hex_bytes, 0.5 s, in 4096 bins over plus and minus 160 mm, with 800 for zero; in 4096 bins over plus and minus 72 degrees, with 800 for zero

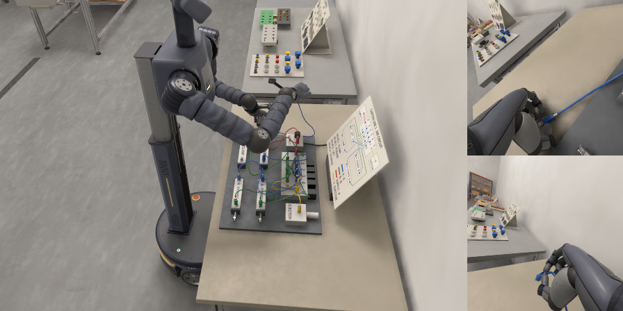R 257 1034 1579, 4 85 53, 73 -39 57, 0, tips 18 37 106, 19 55 108, 7 46 63, -10 43 56, -22 42 51. L 100 1244 1606, 9 97 -21, -43 -16 -89, 13, tips 18 -27 106, 18 -66 108, 6 -44 74, -10 -41 66, -22 -39 59. Base. Camera 1250, -3 66 75, 100 4 0

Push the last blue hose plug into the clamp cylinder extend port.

800800800800800800FF98008008008008008008008008008008008008008008007F17B785986E80780BDD0800800800800800800800800800800800800800800800800800800
